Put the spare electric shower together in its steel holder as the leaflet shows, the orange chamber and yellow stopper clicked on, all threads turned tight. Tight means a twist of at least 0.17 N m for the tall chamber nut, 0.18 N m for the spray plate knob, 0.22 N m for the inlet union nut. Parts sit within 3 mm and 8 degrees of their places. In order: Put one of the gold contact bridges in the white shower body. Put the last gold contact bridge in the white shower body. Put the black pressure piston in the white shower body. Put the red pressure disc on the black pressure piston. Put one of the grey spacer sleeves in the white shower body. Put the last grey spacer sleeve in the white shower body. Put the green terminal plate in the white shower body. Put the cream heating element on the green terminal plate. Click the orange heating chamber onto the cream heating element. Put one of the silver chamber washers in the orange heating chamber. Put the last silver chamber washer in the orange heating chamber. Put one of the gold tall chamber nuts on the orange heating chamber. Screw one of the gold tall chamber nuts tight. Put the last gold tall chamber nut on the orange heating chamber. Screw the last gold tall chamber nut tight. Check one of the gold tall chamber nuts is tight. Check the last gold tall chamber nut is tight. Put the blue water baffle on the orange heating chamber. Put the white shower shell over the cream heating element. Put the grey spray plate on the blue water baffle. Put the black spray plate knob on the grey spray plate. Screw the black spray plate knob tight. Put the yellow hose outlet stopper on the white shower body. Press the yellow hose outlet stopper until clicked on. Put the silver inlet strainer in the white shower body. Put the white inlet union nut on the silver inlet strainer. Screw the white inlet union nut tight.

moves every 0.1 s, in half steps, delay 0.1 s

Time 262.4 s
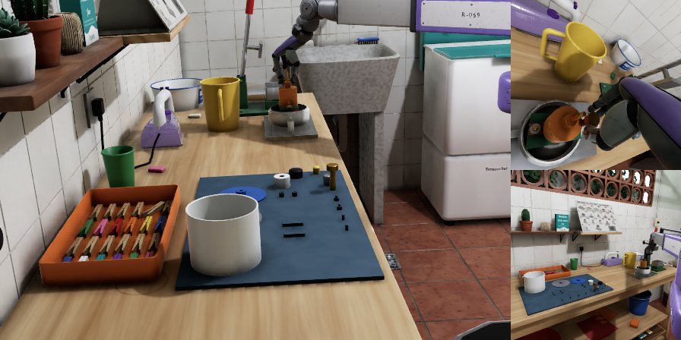C519 R522593732507600497409508540022t514529622i524566623m506566623r492528568l483529559e564541708

R500498498500380502500
R500498498498384502500t501503500i500499500m500499500r499504510l499503512
R500496498498402502500t501506500m500496500
R500496498498430500500m500496500r499503507
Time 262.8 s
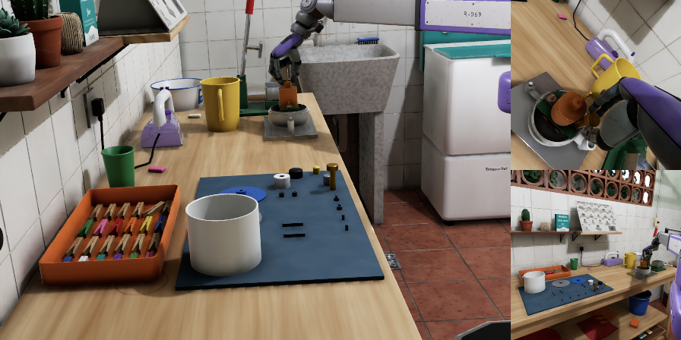C519 R522593732507600503404507473021t515529622i524565622m506566623r492530574l483530565e562542721

R500498498498482500500t500501499i500497500m500495500
R500498500498530500500t499500499m500501500
R502498500498576500500i500497500
R502498500500602500500t500506499i500501500m500497499
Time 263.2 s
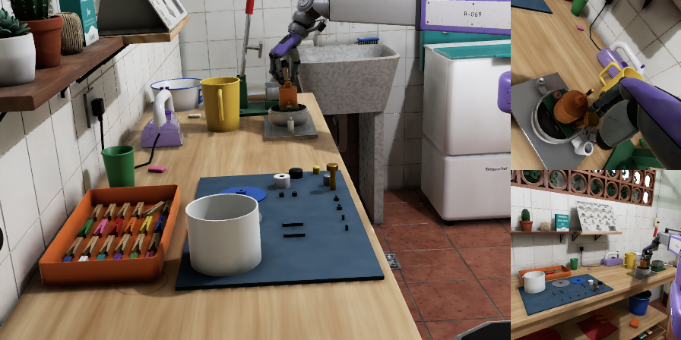C519 R522593732507600501403507476020t515529622i524564623m506564623r491532579l482532570e562541723

R502498500502616500500t502513496i499497499m500492498r500499496l501500498
R502498498502618500500t503519494i498492498m500489497l501499496
R502498498502616500500t503519493i498490497m500490496r500499496
R502498498502614500500t502514495i499493498m500493497
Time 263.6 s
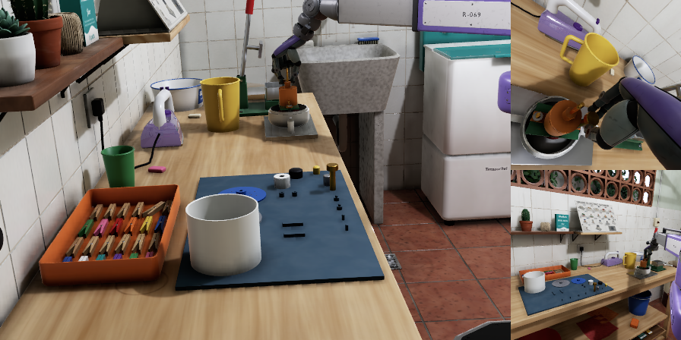C519 R522593732506600495415508552016t515532622i524564623m506562623r491531575l483531566e563542707

R500498498502596500500t501504499i500498500m500498499r500500501l500500501
R500496498504568500500t500499500i500501500m500501500r500501502l500501502
R500498498502518498500t500499500i500501500
R500498498502470498500t501499500i500502500m500501500
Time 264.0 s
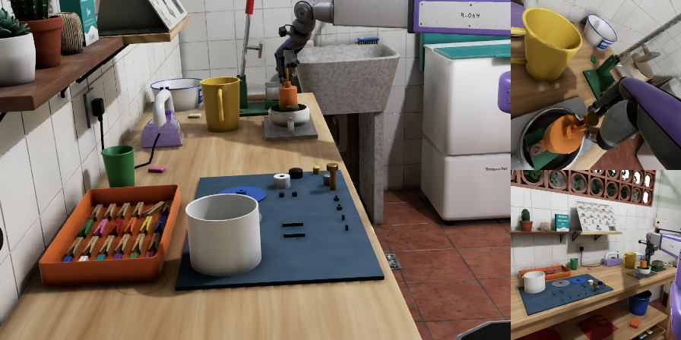C519 R522593732503600494447507584020t514529622i524565623m507564623r491531577l482532568e558542698

R500498498500426498500m500501500l500500501
R500498498500398500500t500499500i500502500m500502500
R500498498500384500500i500501500m499501500
R500498498500380502500
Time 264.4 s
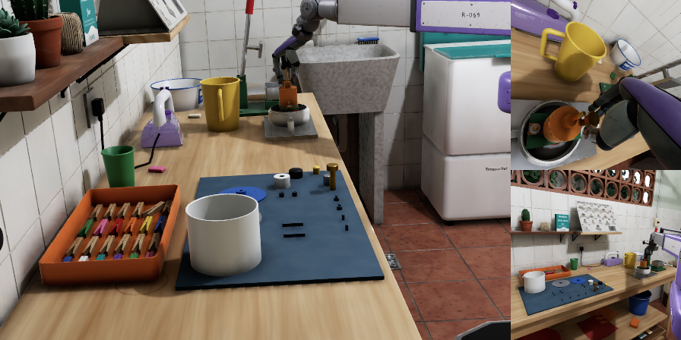C519 R522593732507600497413507548022t515529622i524567623m507566623r491532577l482532568e562542705

R500498498498382502500m500501500
R500498498498384502500t500503500i500498500m500497500r500500501l500501502
R500498498498404502500t500506500i500495500m500494500
R500496498498430500500i500495500m500494500
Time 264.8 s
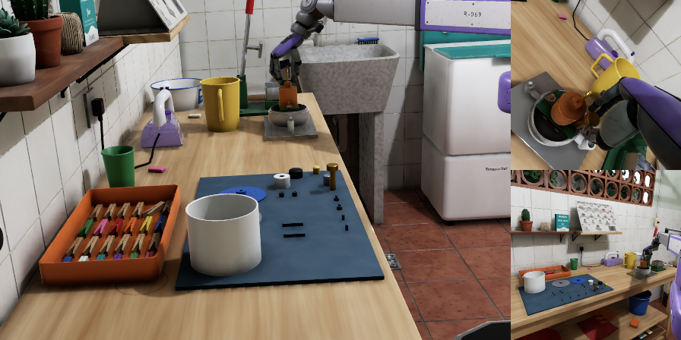C519 R522593732506600503406507466020t515530623i524565623m506564624r491532578l482532569e561542725

R500498498498482500500t500500499i500495499m500499499
R502498498498530500500t500507498i499498500m500496498r500499499
R502498498498574500500t501514495i499495499m500493497r500499496l501499498
R502498500500602498500t502520493i498493498m500490496l501499496
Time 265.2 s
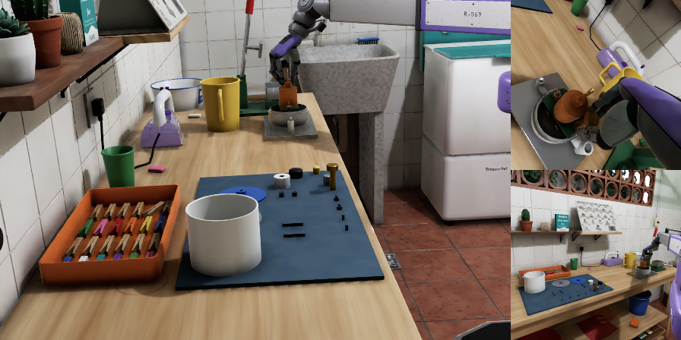C519 R522593732507600501403507476018t514531622i524564623m506563623r491531578l482532569e562542723

R502498500500616500500t503520493i498491498m500489496r500499496l502499496
R502498498502618500500m499489495r500499496l502500496
R502498498502618500500r500499496l501500496
R502498498502616500500t502514495i499493498m500491496l501500498
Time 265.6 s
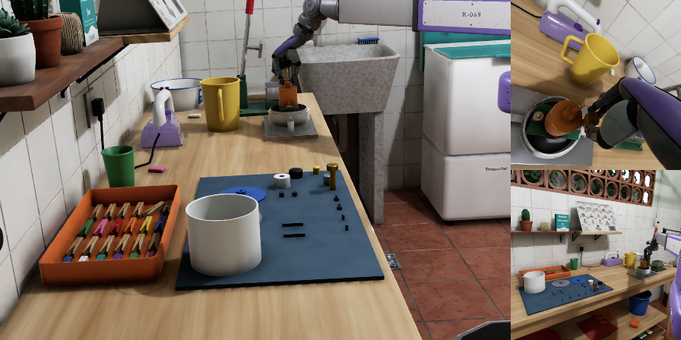C519 R522593732507600496410508543016t514532622i524564623m506563623r492530573l483531564e564542711

R502498500502596500500t501505498i500497499m501497499r500500501l500500501
R502498500504568500500t500499500i500501500m501501500
R500498498502518498500r500501502l500500502
R500498498502470498500t500500499i500501500m500501500l500500502
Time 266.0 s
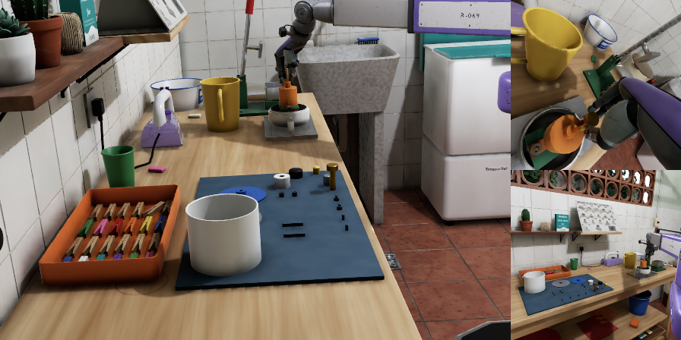C519 R522593732503600494447507584020t514530622i524565623m507564623r492530574l483531564e558542698

R498498498500426498500t500499500i500501500m500501500
R500498498500398500500t500498500i500502500m500503500
R500498498500384500500i500502500
R500498498500380502500i500501500
